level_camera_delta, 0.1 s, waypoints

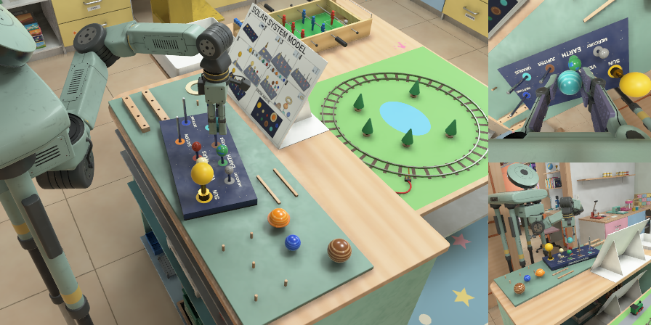R -71 855 1057, 0 100 -1, -7 -1 -100, 38. Base. Camera 1029, 0 69 73, 100 0 0

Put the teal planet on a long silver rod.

R481492575501501500463 B500500500
